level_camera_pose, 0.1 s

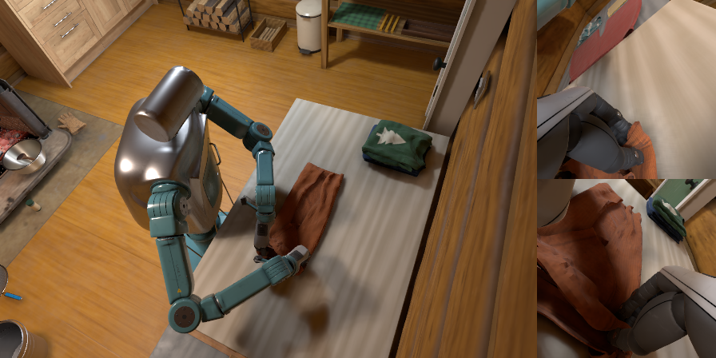R -31 1205 434, 1 100 0, 68 -1 74, 8, tips 16 32 125, 21 54 126, 4 55 125. L -155 1205 503, 0 100 0, 15 0 99, 5, tips 14 -34 125, 22 -54 126, 4 -55 126. Base. Camera 1223, -9 83 55, 99 11 0
R492801359501600500568499574008t500500500i500500500m500500500 L461801376500600500515500599005t500500500i500500500m500500500 B500500500

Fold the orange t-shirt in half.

R493802359500600500568500574000t499507499i500494498m500495500 L462802377500600500515500599000t501493499i499506499m500507499
